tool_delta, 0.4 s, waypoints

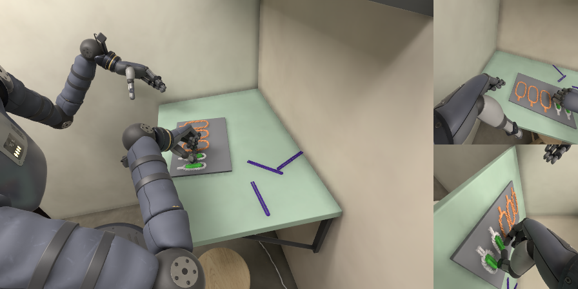R -104 469 512, 63 78 3, -5 0 100, 3, tips 18 30 106, 19 53 108, 6 43 74, -10 40 66, -21 39 59. L -277 349 725, 38 72 -58, -77 -9 -63, 96, tips 15 12 123, 21 -106 124, 4 -106 125, -13 -107 122, -28 -104 102. Base. Camera 491, -6 65 76, 100 10 0

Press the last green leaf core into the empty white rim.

R511500514500500500497t501507498i501496497m500500496r500500496l501500496 L500500500500500500500 B500500500
